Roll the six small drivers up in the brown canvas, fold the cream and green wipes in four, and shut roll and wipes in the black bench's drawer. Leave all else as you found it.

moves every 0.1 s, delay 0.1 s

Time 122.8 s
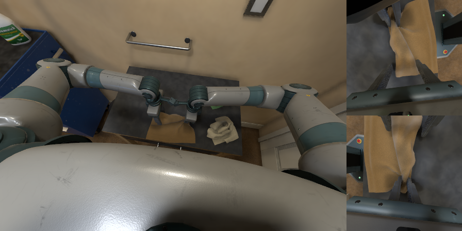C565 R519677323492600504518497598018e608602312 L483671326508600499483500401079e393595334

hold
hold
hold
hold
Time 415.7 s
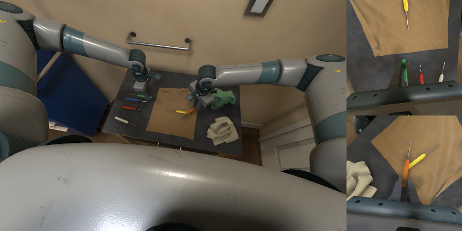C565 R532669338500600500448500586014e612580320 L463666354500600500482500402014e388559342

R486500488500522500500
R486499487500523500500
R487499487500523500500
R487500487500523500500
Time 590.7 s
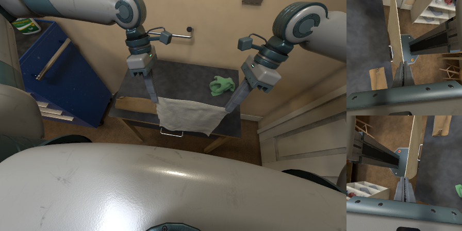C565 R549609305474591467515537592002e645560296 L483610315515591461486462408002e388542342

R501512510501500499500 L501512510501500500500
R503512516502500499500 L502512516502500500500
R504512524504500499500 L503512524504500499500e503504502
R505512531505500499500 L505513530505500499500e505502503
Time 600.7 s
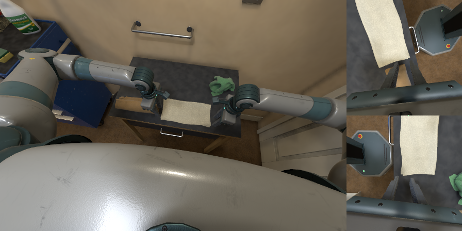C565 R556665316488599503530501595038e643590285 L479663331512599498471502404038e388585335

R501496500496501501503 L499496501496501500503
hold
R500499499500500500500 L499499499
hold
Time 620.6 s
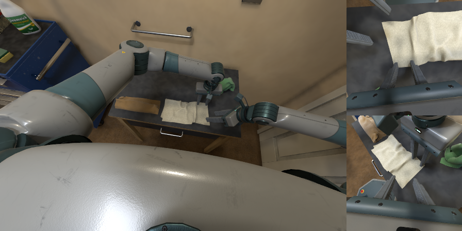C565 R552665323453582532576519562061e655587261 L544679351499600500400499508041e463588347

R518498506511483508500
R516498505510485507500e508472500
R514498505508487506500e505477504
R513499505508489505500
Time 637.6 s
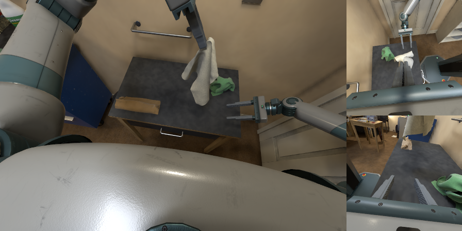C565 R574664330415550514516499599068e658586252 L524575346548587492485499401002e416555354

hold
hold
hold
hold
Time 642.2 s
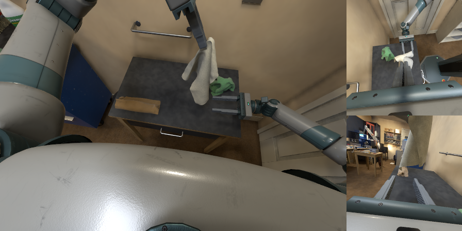C565 R550648334402514515515499599061e649606252 L524575346548587492485499401002e416555354

L496499499507512498500
L496499499509515498500
L496499499510517498500
L496499499510518498500
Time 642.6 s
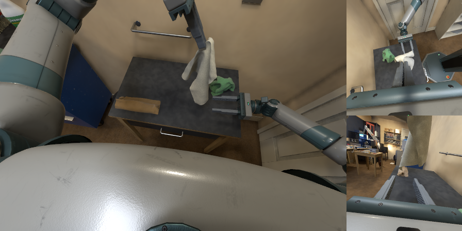C565 R550648334402514515515499599061e649606252 L523575346549587492471507404002e416556353

L496499499511519498500
L496499500511519498500
L496499500511519498500
L496499499510519499500
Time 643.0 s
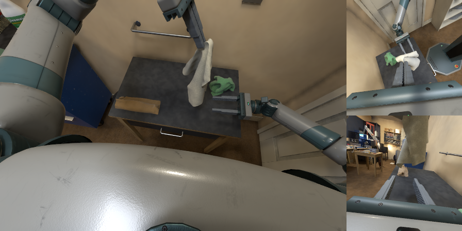C565 R550648334402514515515499599061e649606252 L523575346549587492452520415002e415557353

L496500499510519499500
L496500499510519498500
L496499499511518498500
L496499500511518498500
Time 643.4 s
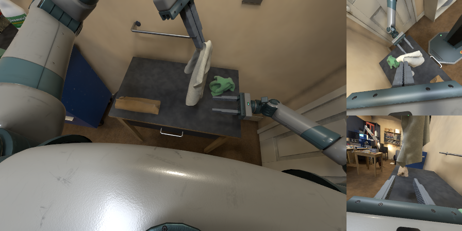C565 R550648334402514515516499599061e649606252 L522575346548587491436528428002e415558353

L496498499511518498500
L496499499510519498500
L496499499510519498500
L496499500510519498500
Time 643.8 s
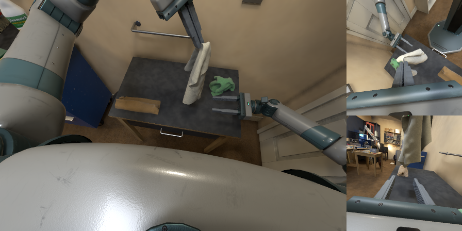C565 R550648334402514515515499599061e649606252 L521575346549587492422539451002e415559353

L496499500511519498500
L496499499511518498500
L496499499511518498500
L496499499510518498500
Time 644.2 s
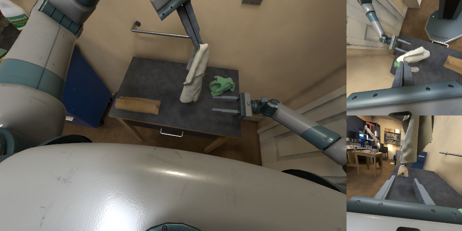C565 R550648334402514515516499599061e649606252 L520575347549587492415545471002e415560353

L496499499508516499500
L497499499506512499500
L498499499504507499500
hold
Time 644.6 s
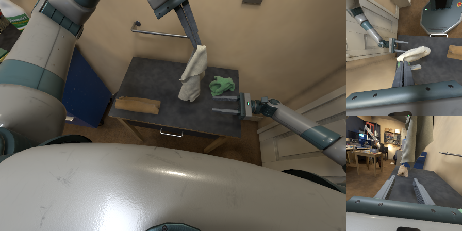C565 R550648334402514515515499599061e649606252 L519575347548587492413548492002e414561353

hold
hold
hold
hold
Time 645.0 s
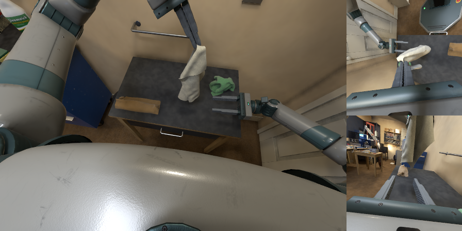C565 R550648334402514515515499599061e649606252 L519575347549587492413549495002e414561353

hold
hold
hold
hold
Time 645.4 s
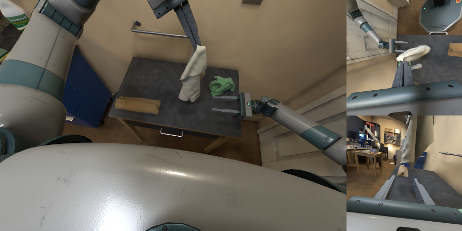C565 R550648334402514515515499599061e649606252 L519575347549587492413549495002e414561353

hold
hold
hold
hold
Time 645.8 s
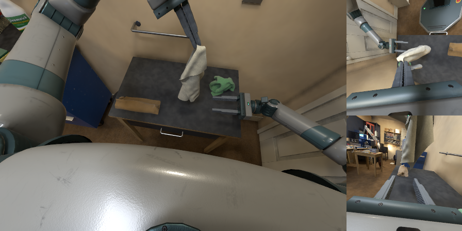C565 R550648334402514515515499599061e649606252 L519575347549587492413549495002e414561353

hold
hold
hold
hold
hold
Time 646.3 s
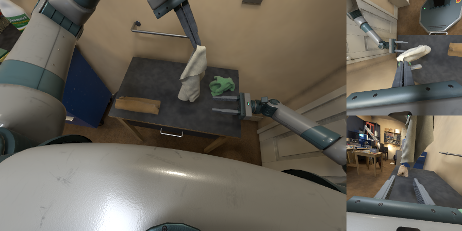C565 R550648334402514515515499599061e649606252 L519575347549587492413549495002e414561353

hold
hold
hold
hold
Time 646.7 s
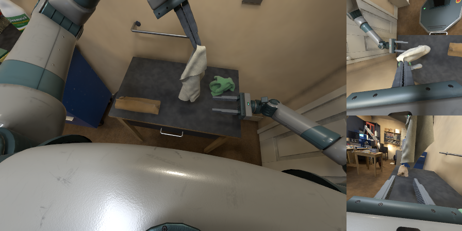C565 R550648334402514515515499599061e649606252 L519575347549587492413549495002e414561353

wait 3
L499499498502504500500
L499499497504507499500
L500499496507512499500
L500500496509515498500
L501499495510518498500
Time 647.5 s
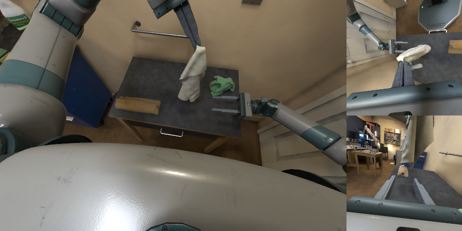C565 R550648334402514515515499599061e649606252 L519575346549587492413549506002e415561353

L501499495510519498500
L501499494510519498500
L501499494511519498500
L501499494511518498500
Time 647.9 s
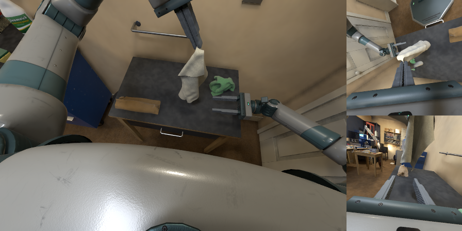C565 R550648334402514515515499599061e649606252 L520575345549587491417549527002e416562353

L501499494511518498500
L501499495510519498500
L500499495510519498500
L500499495510519498500
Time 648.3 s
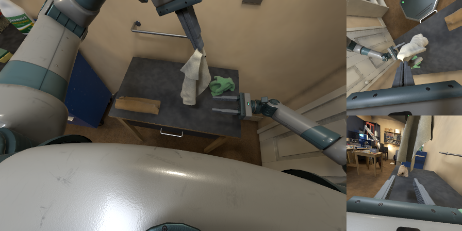C565 R550648334402514515515499599061e649606252 L521575343549587492428545553002e417563353

L500499494511518498500
L501499494511518498500
L501499495511519498500
L501499495510519498500
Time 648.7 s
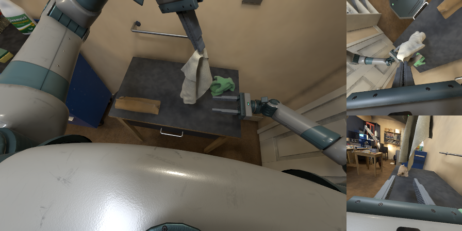C565 R550648334402514515515499599061e649606252 L521575342549587492443539572002e418563353

L501499495510519498500
L501499494510519498500
L501499494511519498500
L501499494511518498500
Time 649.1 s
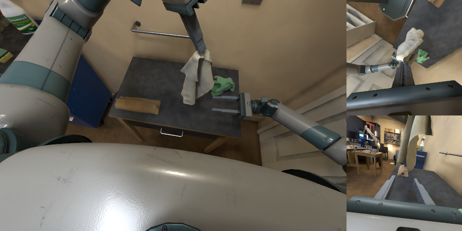C565 R550648334402514515515499599061e649606252 L522575340549587491462530587002e420564354

L500499495510518498500
L500499495508515499500
L499500496506512499500
hold
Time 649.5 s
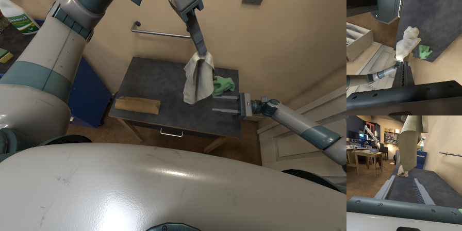C565 R550648334402514515515499599061e649606252 L523575339549587492480520596002e421564354

hold
L499499499501501500500
hold
hold
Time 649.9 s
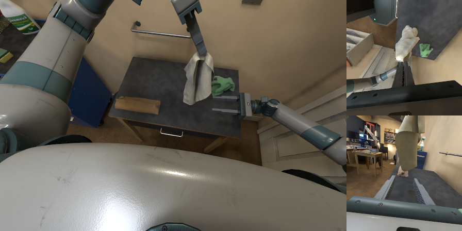C565 R550648334402514515515499599061e649606252 L523575339549587491485518597002e421564354

hold
hold
hold
hold
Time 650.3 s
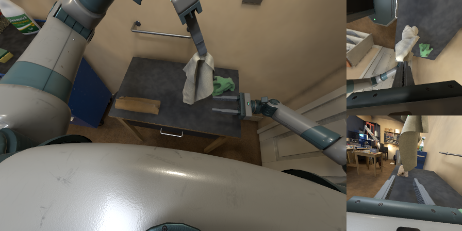C565 R550648334402514515515499599061e649606252 L523575339548587492485518597002e421564354

hold
hold
hold
hold
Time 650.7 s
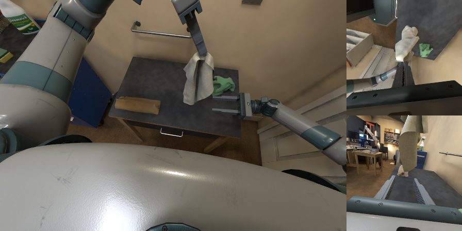C565 R550648334402514515515499599061e649606252 L523575339548587492485518597002e421564354

hold
hold
hold
hold
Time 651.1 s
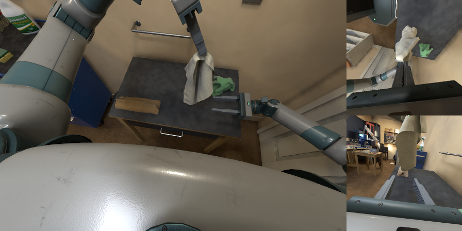C565 R550648334402514515515499599061e649606252 L523575339548587492485518597002e421564354

hold
hold
hold
hold
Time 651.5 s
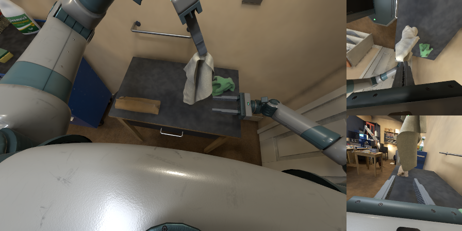C565 R550648334402514515515499599061e649606252 L523575339548587492485518597002e421564354

hold
hold
hold
hold
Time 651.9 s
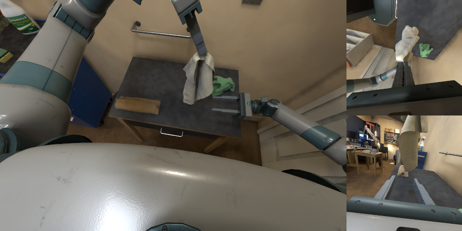C565 R550648334402514515515499599061e649606252 L523575339548587492485518597002e421564354

R498499499500502500500 L499498501500496500500
R497498498500505500497e499505489 L499497503500492500500
R496498497500509501500e499509479 L500496505501487500500
R496497496501512501500e497512472 L500496507501483500500
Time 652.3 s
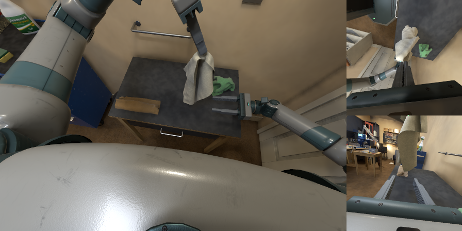C565 R549648333403514519519499598058e649607248 L523574339549587494479518596002e421563354

R496497496501513501500e496513468 L501496508501481500500
R496496497501514501497e494514467 L500496509501480500500
R496496497501514501500e492515467 L500496509500480500500
R496497497501514502500e491516467 L500496509500480500500
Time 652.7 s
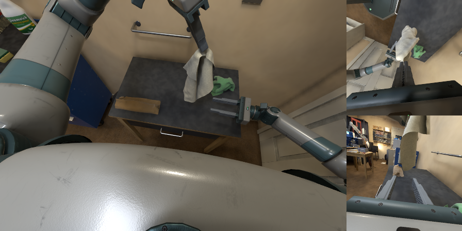C565 R548647333407513533533499594055e648611237 L524573343548587506459517589002e421560355

R497497496501514502500e489516467 L500495509501479500500
R497497496501514502497e488516468 L500495509501479500500
R496496497501514501500e488514470 L500495509501479500500
R495496497501514501500e488512474 L501496509500480500500e508486502
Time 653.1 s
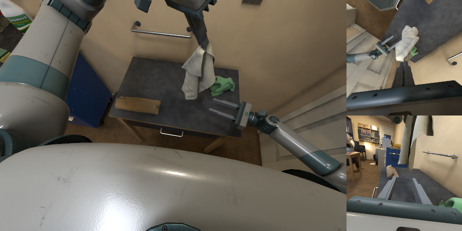C565 R547647332412511546546499589052e645614229 L524572346546587516441517579002e423557355

R495496498501514501500e488511476 L501496510501480500500e505479501
R494497499501514502497e488512478 L500496510501479500500e503473501
R493497499501514502500e486514480 L500495509501479500500e505473500
R493497500501514501500e484515481 L500495508500479500500e506473500
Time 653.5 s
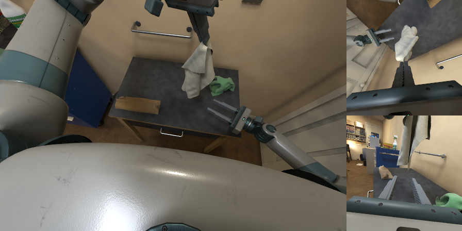C565 R546646331422509561562499579049e640619218 L525571350540587528422516560002e426548356

R492496501501513501500e482516483 L500495509500480500500e509475500
R491497502501513501497e480517485 L500496509500480500500e509473499
R490497502502514501500e478518486 L500496509501480500500e509469498
R490497503502514501500e477520487 L500496509501479500500e509466497
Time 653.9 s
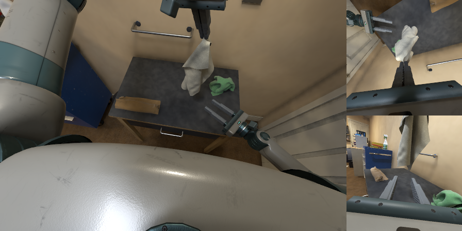C565 R543645332432507573573499568046e634625212 L525570353532587537410516540002e429538356

R489498502501514501500e474521488 L500495509501479500500e512470496
R489497503501514501497e472522488 L500495509500479500500e513471496
R489496503501514501500e469522488 L500495509500480500500e513469494
R490496503501514501500e467522488 L500496509500480500500e513467493
